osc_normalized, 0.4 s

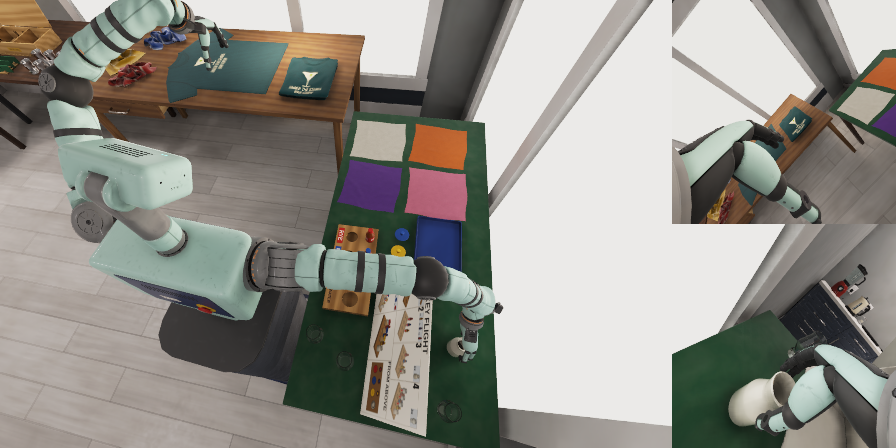R 33 -737 90, 0 0 -100, -100 -7 0, 59, tips 12 4 105, 18 75 106, 4 75 106. L 508 91 660, 0 0 -100, -100 0 0, 81, tips 13 10 103, 18 -89 104, 3 -90 105. Base. Camera -173 -442 1129, 46 17 -87, 24 -97 -6

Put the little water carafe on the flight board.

[0.002, 0.004, -0.015, 0.000, 0.000, 0.000, -0.47, 0.000, 0.000, 0.000, 0.000, 0.000, 0.000, 0.000, 0.000, 0.000, 0.000, 0.000, 0.000, 0.000, 0.000, 0.000, -1.00, 0.000, 0.000, 0.000, 0.000, 0.000, 0.000, 0.000, 0.000, 0.000, 0.000, 0.000, 0.000]
